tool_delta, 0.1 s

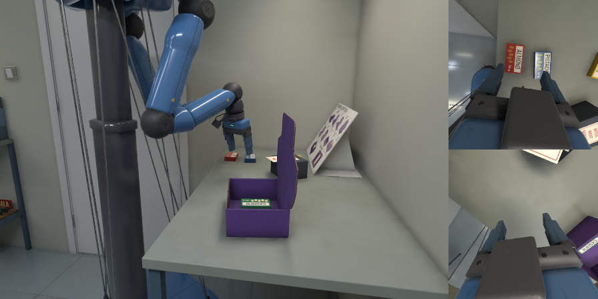R 61 283 1149, 15 98 14, 70 0 -72, 80. L 53 294 1439, 10 92 39, 97 0 -26, 80. Base. Camera 412, 0 24 97, 100 0 0

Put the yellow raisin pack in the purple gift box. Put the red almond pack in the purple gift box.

R499501500500500500500 L499500499500500500500 B507505519
